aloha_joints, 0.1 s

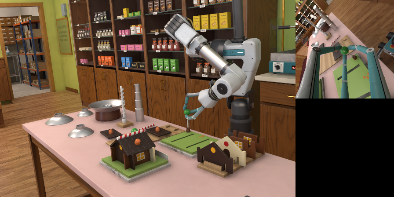R joints 121 -8 -126 100 131 -106 -5, 414 -84 120, -26 -81 -53, -17 58 -80, 23, tips 0 -18 199, 14 9 199, -17 10 199. Torso joints 277. Base. Camera 1569 654 502, -75 -63 -22, -63 77 -8
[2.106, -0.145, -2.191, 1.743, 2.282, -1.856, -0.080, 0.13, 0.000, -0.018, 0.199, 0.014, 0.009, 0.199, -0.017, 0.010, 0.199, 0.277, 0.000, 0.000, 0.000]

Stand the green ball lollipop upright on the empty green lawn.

[2.091, -0.149, -2.199, 1.740, 2.272, -1.848, -0.076, 0.05, 0.000, -0.005, 0.195, -0.002, -0.001, 0.193, -0.001, -0.002, 0.192, 0.277, 0.000, 0.000, 0.000]
